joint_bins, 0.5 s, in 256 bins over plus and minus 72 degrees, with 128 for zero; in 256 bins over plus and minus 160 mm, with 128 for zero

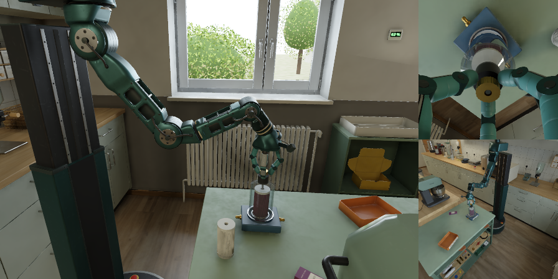R joints -22 30 85 8 -76 169, 559 209 218, 0 0 -100, -83 -56 0, 29, tips 0 -22 151, 19 11 151, -21 12 152. Torso joints 812. Base. Camera 680 -601 640, -35 87 -35, 93 38 0

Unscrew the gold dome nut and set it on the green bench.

128 128 128 128 128 129 40 128 129 129 126 127 128 131 126 128 128 128 128 128
